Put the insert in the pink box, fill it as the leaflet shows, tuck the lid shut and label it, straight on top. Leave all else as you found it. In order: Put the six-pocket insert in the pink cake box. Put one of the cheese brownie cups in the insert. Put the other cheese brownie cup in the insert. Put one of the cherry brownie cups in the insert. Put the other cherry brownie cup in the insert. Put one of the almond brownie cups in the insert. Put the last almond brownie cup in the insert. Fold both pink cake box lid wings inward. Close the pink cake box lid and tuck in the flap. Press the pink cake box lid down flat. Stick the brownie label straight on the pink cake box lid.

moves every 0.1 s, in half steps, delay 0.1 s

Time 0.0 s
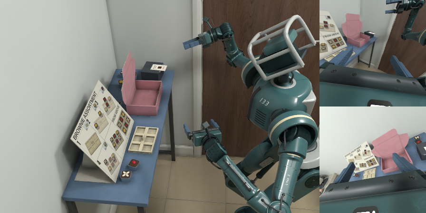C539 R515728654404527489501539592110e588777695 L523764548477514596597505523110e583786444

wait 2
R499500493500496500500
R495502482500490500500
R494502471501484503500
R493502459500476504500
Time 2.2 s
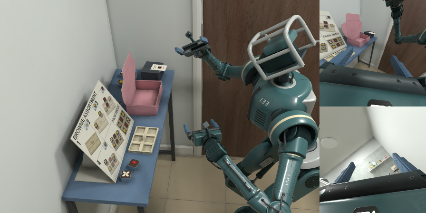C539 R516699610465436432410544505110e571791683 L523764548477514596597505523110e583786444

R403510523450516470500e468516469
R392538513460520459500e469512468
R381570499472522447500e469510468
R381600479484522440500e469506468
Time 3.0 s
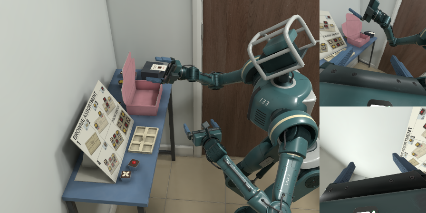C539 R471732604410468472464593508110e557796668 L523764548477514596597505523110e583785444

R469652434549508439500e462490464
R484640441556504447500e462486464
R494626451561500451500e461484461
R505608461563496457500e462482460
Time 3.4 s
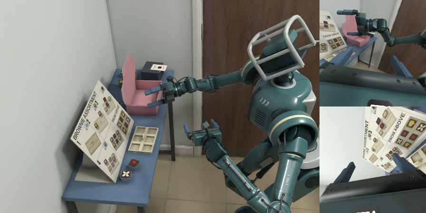C539 R465765590405519475506589544110e550794660 L523764548477514596597505523110e583786444

R515594467563492461500e463478461
R523580475561490465500e469478463
R526568483557490467500e471478464
R527556489552488469500e473478467
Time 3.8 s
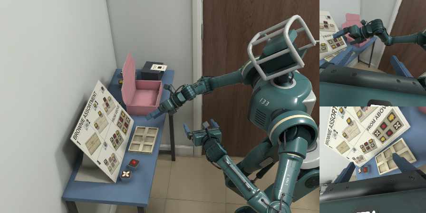C539 R469784584417554488524555580110e542790652 L523764548477514596597505523110e583786444

R529546496549488472500e478480472
R527534499544488477500
R524526500536490480500
R521520503530492483500
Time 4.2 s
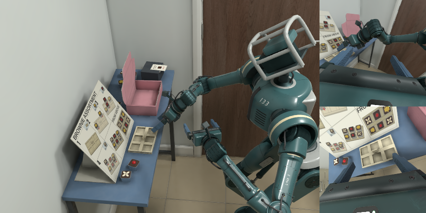C539 R475793583430571503523519595110e537786646 L523764548477514596597505523110e583786444

R519516502524492487500
R513510502518494491500
R507506503512498494500
hold
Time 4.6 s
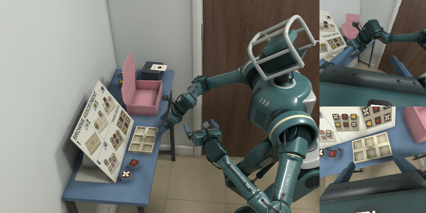C539 R478796583436576512520501598110e535783643 L523764548477514596597505523110e583786444

R500500500501500498500
hold
hold
R500500500500500500487
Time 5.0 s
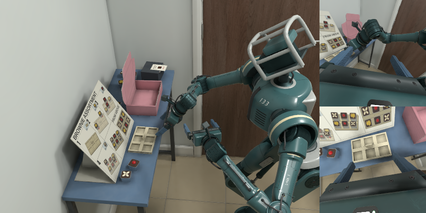C539 R478796583437577513520500598110e534782642 L523764548477514596597505523110e583786444

hold
hold
hold
R500500500500500500487
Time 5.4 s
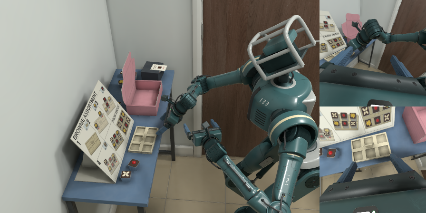C539 R478796583437577513520500598097e534782642 L523764548477514596597505523110e583786444

hold
hold
R498502499
R498502499500500500487
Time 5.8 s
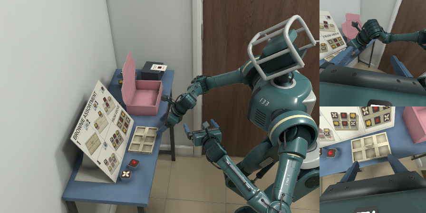C539 R478796583437577513520500598084e534782642 L523764548477514596597505523110e583786444

hold
hold
hold
R500500500500500500487
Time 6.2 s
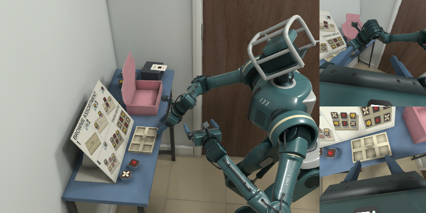C539 R478797583437577513520500598071e534782642 L523764548477514596597505523110e583786444

hold
hold
R498500499
R498500499500500500492
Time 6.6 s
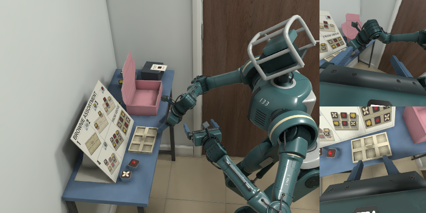C539 R478797583437577513520500598058e534782642 L523764548477514596597505523110e583786444

R498500499
R494500499
R477500498
R452498495
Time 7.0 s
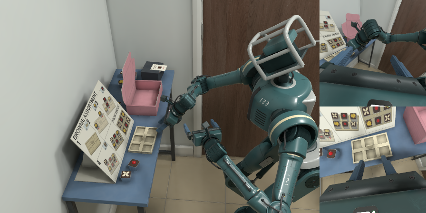C539 R477797583437577513520500598050e534782642 L523764548477514596597505523110e583786444

R439498493
R440500496
R459500498
hold
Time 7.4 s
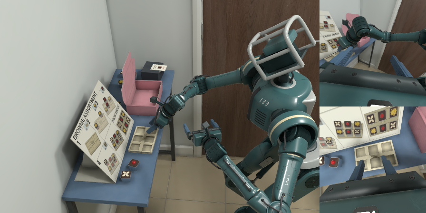C539 R466797582437577513520500598050e532779638 L523764548477514596597505523110e583786444

hold
R500500500
hold
R493516501
R482540505
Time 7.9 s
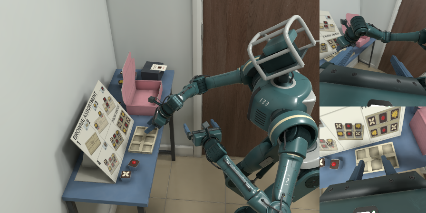C539 R464796582437577513520500598050e532779638 L523764548477514596597505523110e583786444

R476556509
R476558509500502500500
R480554506
R483546503
